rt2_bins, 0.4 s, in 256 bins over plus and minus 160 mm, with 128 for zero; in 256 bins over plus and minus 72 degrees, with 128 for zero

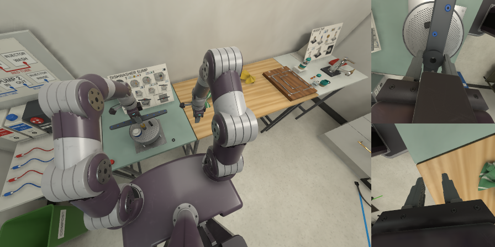R 384 -242 1020, -1 0 -100, 98 -17 -1, 37. L 470 92 1080, -1 0 -100, -100 0 1, 42. Base. Camera 6 -24 1691, 47 -18 -86, -36 -93 0

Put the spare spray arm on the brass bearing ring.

0 128 128 128 128 128 128 153 128 129 114 127 128 128 168 128 128 128
